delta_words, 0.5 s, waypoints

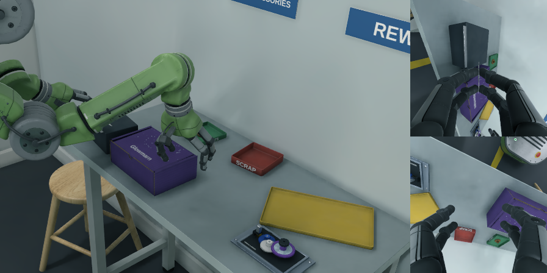R -13 629 1032, 15 96 22, -92 5 40, 86, tips 18 -51 146, 18 51 147, -18 51 146, -18 -51 147. L -295 637 1251, 65 60 46, 49 -80 35, 0, tips 18 7 146, 18 -7 146, -18 -6 146, -18 7 146. Base. Camera 1581, 2 48 87, 100 -5 0

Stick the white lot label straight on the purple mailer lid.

R right 1 down 1 tipaway 0 close 1t501500500i500499500m500500500r500500500 L right 116 up 10 near 28 tipnear 8 ccw 4 tipleft 10 open 1t500498498i500503498m500503498r500496498 B500500500
